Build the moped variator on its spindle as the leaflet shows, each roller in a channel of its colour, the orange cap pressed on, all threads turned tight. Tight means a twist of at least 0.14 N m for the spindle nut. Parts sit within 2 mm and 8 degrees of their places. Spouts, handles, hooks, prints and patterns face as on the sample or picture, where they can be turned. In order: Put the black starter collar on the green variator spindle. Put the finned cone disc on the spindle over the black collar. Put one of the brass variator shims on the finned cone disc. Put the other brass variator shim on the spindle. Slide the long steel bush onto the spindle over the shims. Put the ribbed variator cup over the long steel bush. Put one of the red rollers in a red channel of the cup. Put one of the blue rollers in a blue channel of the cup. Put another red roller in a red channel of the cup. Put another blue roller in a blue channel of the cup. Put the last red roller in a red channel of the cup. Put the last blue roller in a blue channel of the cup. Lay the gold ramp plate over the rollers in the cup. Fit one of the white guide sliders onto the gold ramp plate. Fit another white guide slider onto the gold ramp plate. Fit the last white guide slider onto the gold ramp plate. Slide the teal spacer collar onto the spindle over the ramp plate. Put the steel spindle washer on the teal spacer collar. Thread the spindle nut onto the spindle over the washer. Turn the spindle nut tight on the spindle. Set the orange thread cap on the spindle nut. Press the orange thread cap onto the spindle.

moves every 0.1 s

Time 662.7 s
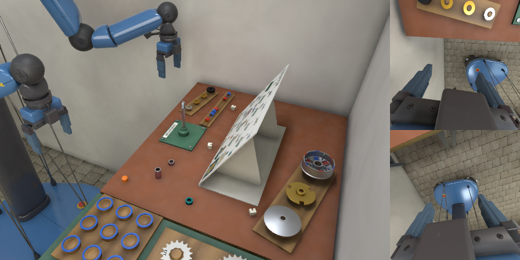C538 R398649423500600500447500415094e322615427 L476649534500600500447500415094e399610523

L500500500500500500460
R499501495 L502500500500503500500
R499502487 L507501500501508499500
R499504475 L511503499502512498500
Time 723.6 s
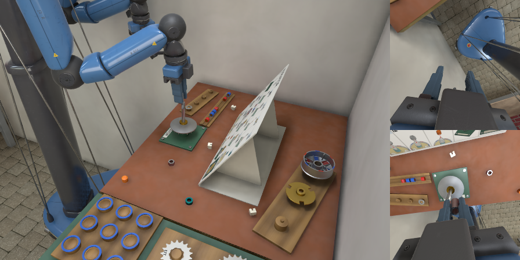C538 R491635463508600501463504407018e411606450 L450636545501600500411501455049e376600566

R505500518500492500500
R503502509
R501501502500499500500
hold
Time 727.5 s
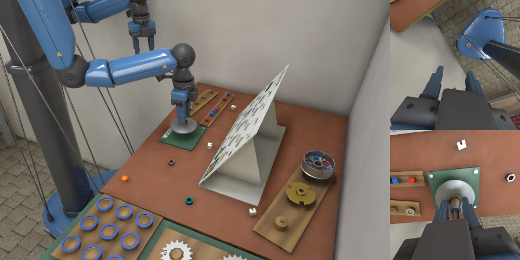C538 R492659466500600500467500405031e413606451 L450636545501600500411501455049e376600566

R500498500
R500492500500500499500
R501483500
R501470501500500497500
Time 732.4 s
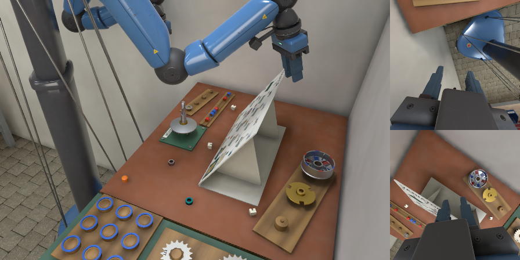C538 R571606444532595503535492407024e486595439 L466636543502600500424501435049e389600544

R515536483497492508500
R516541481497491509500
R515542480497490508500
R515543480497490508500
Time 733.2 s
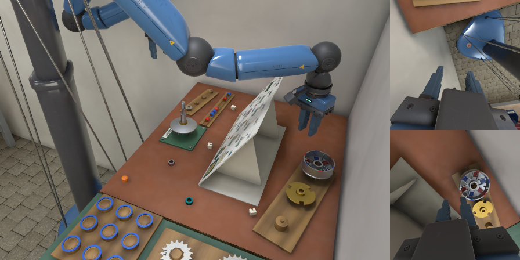C538 R584643428504600501561498421024e502584433 L466636543502600500424501435049e389600544

R507517492499496503500
R503508496499498501500
hold
hold
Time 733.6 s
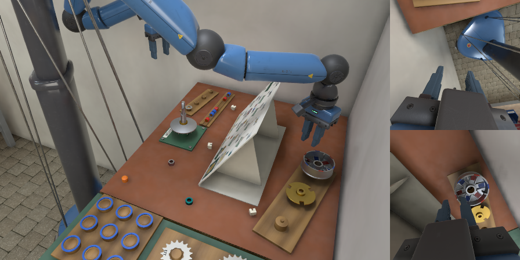C538 R586647425501600501564500423024e506580432 L466636542501600500424501435049e389600544

hold
hold
hold
R501500500
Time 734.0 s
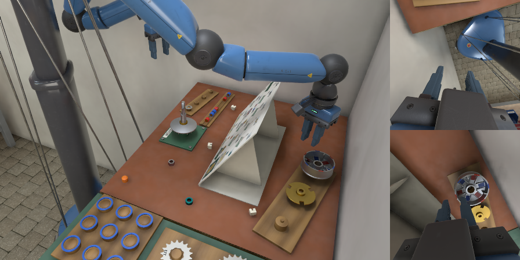C538 R586647425501600500564500423024e506580432 L466636543501600500424501435049e389600544

R502500500
hold
hold
hold
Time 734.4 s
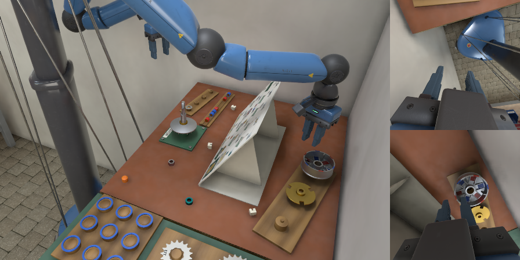C538 R587647425501600500564500423024e507579432 L466636543502600500424501435049e389600544

R499507499500500500496
R499515499
R500520499
R501522499
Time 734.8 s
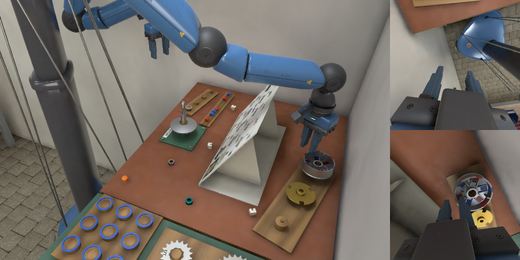C538 R586654425501600500564500423020e508578432 L466636542502600500424501435049e389600544

R501520499
R500516500
R500512500
R500510500
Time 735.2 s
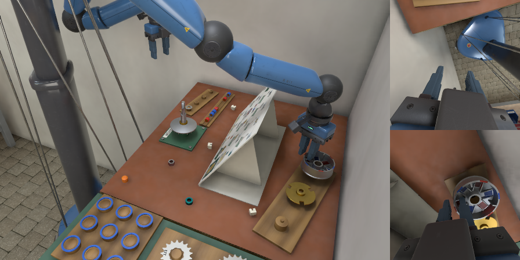C538 R587662425501600500564500423020e511574431 L466636543501600500424501435049e389600544

R500505500
R500501500
hold
hold
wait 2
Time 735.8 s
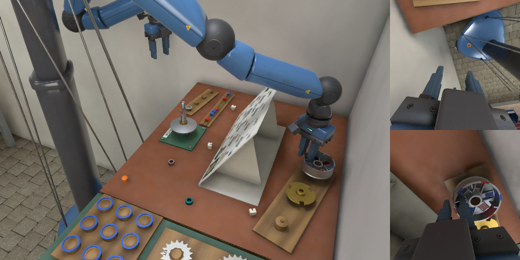C538 R587662425501600500564500423020e512573431 L466636542501600500424501435049e389600544

R499499500
hold
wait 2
R500500500500500500480
hold
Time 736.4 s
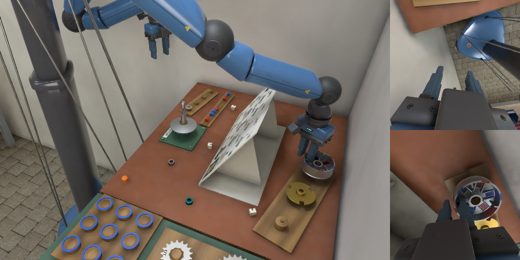C538 R586662425501600500564500423020e512574431 L466636542501600500424501435049e389600544

hold
hold
hold
hold
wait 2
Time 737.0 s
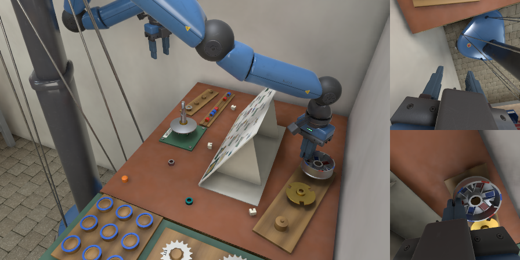C538 R586662425501600500564500423005e512574431 L466636543501600500424501435049e389600544

R500491500
R499482500
R498472501500501500500
R495465503500502500500
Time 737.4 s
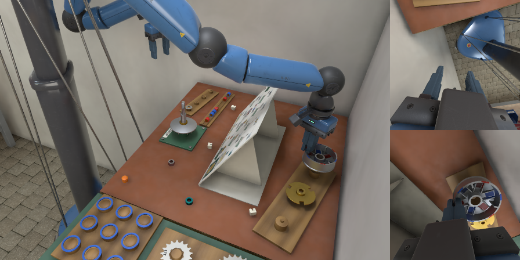C538 R586653425501600501563500423005e508578432 L466636542501600500424501435049e389600544

R489459508501503499500
R482456512501505499500
R478454514500507500500
R479454515501507500500
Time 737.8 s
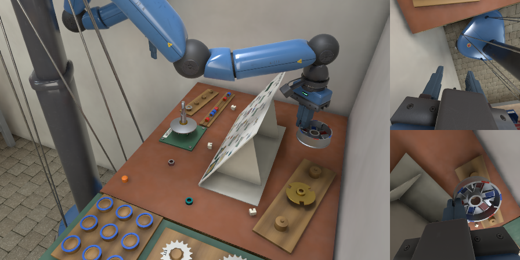C538 R578634430502600501556500417005e498587434 L466636542501600500424501435049e389600544

R481458514501507498500
R483462512501506495500
R486465512501506490500
R488466511501506485500
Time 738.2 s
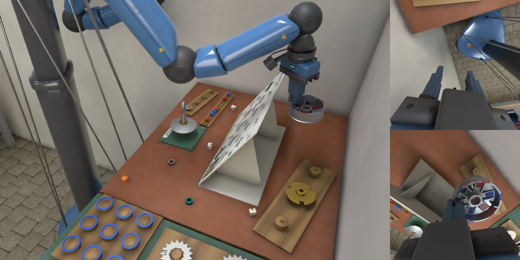C538 R571617436514599502548495412005e491592436 L466636542501600500424501435049e389600544

R488464511502505483500
R487462512502505483500
R483462515503506484500
R477465517505507485500
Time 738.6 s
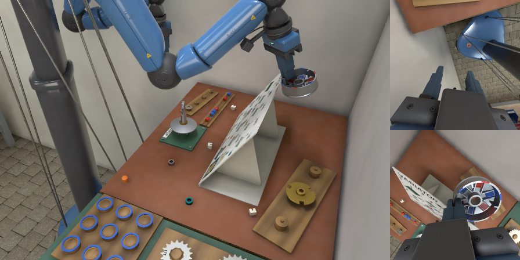C538 R564601442539592504537488408005e481598438 L466636542501600500424501435049e389600544

R468476520507508488500
R460490523508508492500
R457505523507507499500
R456517521507506504500
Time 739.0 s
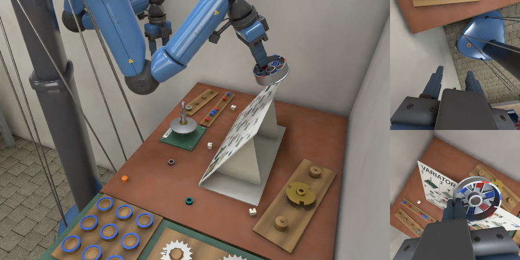C538 R547599451547588508526496403005e465604440 L466636543501600500424501435049e389600544

R457524520507505506500
R457526520506505507500
R456526520505505508500
R456525520504505508500
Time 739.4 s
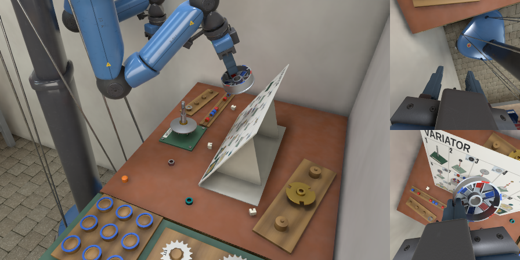C538 R527610460539591513517507402005e446606438 L466636542501600500424501435049e389600544

R456524520504506509500
R456525519503506511500
R456525519501506512500
R456525519500506513500
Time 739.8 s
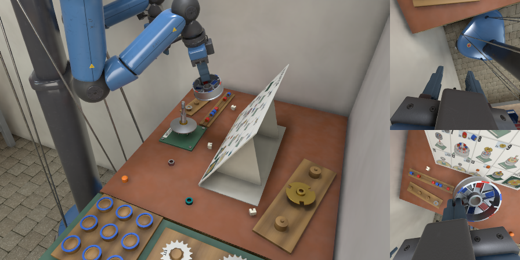C538 R508621469524596513506512401005e432606433 L466636543502600500424501435049e389600544

R456525518498506512500
R459523516497506511500
R469517512498505508500
R480511508498503505500
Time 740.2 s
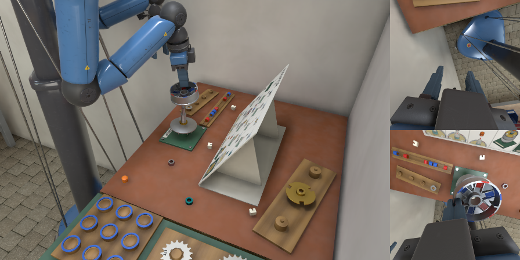C538 R492630476512599508496509400005e427605426 L466636542501600500424501435049e389600544

R491505504
R498501501
hold
hold
R501501501
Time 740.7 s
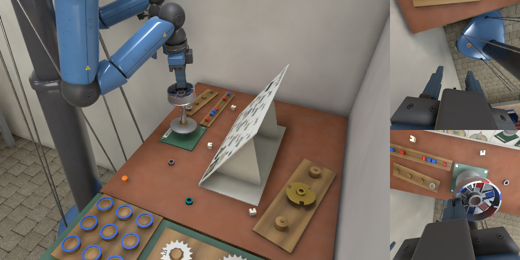C538 R491631476511599508496508400005e427604425 L466636542501600500424501435049e389600544

R502502501499500500500
R502505501498500501500
R502509501497500503500
R502515501496500504500
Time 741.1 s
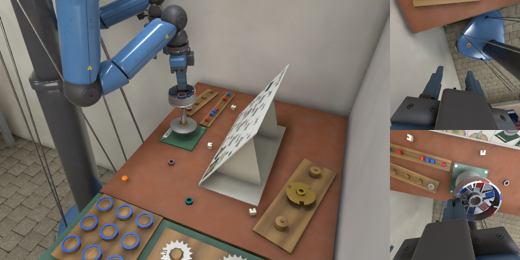C538 R491634477508600505495505400005e429605427 L466636542502600500424501435049e389600544

R502519501495500505500
R500522501496500505500
R500521500497500503500
R500516500
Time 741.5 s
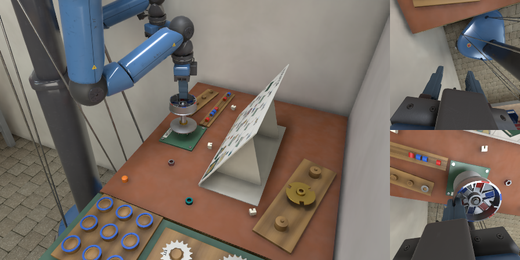C538 R492644477502600499495499400005e431605428 L466636543501600500424501435049e389600544

R500510500
R500506500
R500504500
R500502500
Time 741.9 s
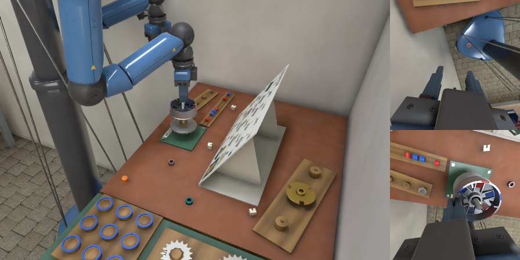C538 R492647477502600499495499400005e430605428 L466636542502600500424501435049e389600544

hold
hold
R499505500
R499511500
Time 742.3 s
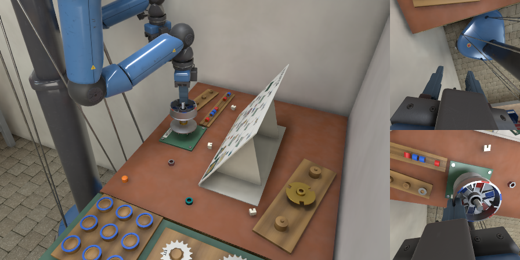C538 R492649477502600499495499400005e430605428 L466636543501600500424501435049e389600544

R500513500
R500511500
R500509499
R500506500
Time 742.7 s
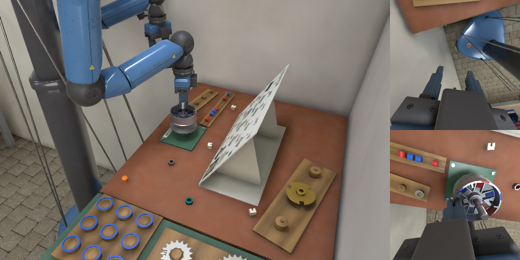C538 R492654477502600499495499400005e430605427 L466636542501600500424501435049e389600544

hold
R500500500
hold
hold
R500500500500500500513
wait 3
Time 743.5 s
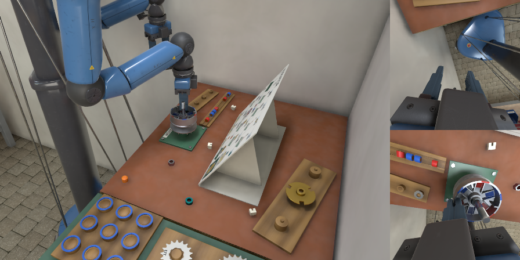C538 R492655477502600499495499400005e430605427 L466636542501600500424501435049e389600544

hold
hold
R500495500
R500487500
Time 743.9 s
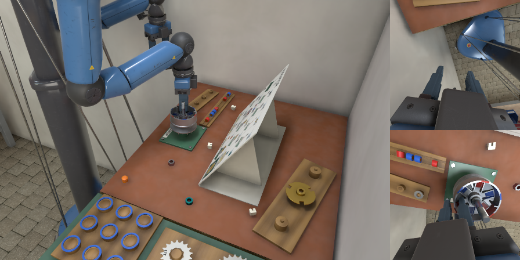C538 R492654477502600499495499400018e430605427 L466636543501600500424501435049e389600544

R502482504500497500506
R506482512500491501500
R510488518500486501500
R514499521500482500500
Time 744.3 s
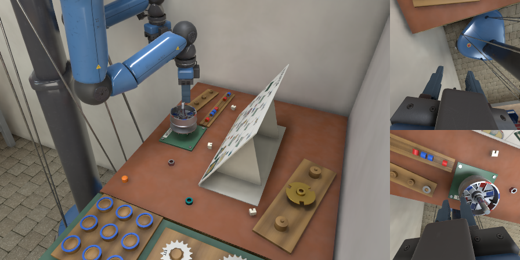C538 R495647482501600499508499400024e435606431 L466636542502600500424501435049e389600544

R516508521500481500500
R518512518500481501500
R519513516500481501500
R519513515500481500500
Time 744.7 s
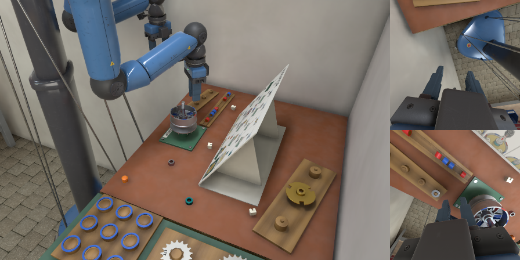C538 R502652490500600499537499407024e443606438 L466636543502600500424501435049e389600544

R519514514500481500500
R520515513500481500500
R521515513501481500500
R520516513501481500500
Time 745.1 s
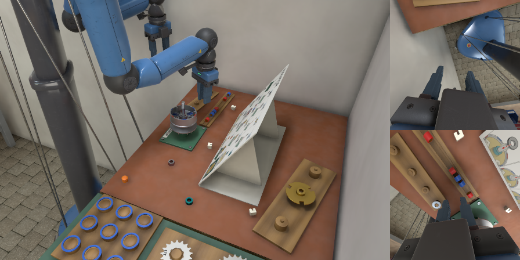C538 R511659496500600500562500422024e450606445 L466636543502600500424501435049e389600544

R520516513500481500500
R520515513500481500500
R519514512500483500500
R516512510501485500500
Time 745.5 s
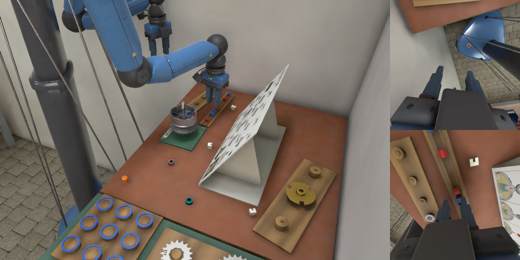C538 R520666502500600499582500443024e459604451 L466636543502600500424501435049e389600544

R510507506501490500500
R504503503500496499500
hold
hold
